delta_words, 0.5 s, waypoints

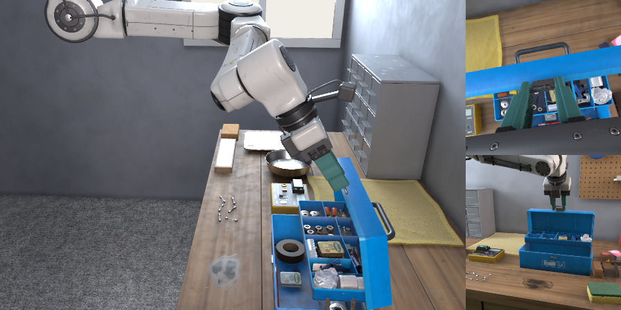R 182 329 654, 56 83 -3, -6 0 -100, 32. Camera 575, 0 40 92, 100 0 0

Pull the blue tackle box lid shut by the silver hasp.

R left 110 down 79 away 7 tipnear 1 tipright 9 close 4
